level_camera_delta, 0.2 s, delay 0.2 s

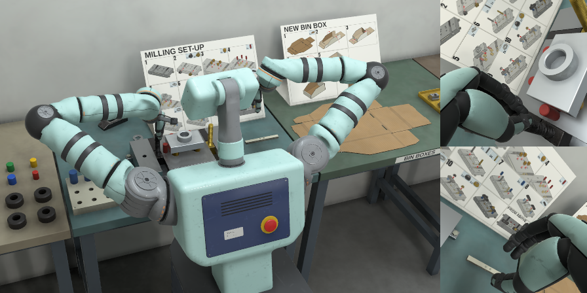R 151 932 1462, 0 100 0, -13 0 99, 28, tips 13 19 105, 20 59 105, 6 60 105. L -149 1015 1402, 0 100 0, -9 0 -100, 1, tips 18 -31 103, 18 -42 103, 6 -47 104. Base. Camera 1135, 2 60 80, 100 -4 0

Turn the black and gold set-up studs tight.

R499500500500500500500t500500500i500500500m500500500 L497500501500543500499t498482493i499507498m498509495 B500500500
